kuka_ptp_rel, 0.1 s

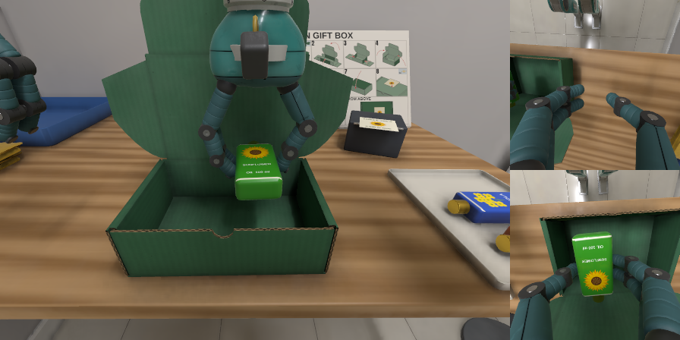R joints 88 32 -69 92 85 -92 -13, 439 -2 115, 0 1 -100, -1 100 1, 45, tips 0 -31 145, 12 30 146, -12 31 147. L joints 62 73 -40 116 95 -94 -33, 402 249 172, 1 -14 -99, -2 99 -14, 31, tips 0 25 145, 12 -23 146, -12 -24 146. Torso joints 481. Base. Head 0 30. Camera 199 0 241, 87 0 -50, 0 -100 0

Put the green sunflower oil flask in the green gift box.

R: PTP_REL {A1 -1.08, A2 -0.39, A3 -0.66, A4 -0.16, A5 -1.16, A6 0.89, A7 -0.04}
R: GRIP(30.1)
L: PTP_REL {A1 -0.01, A2 0.03, A3 0.02, A4 0.05, A5 0.01, A6 0.01, A7 0.02}
L: GRIP(31.8)
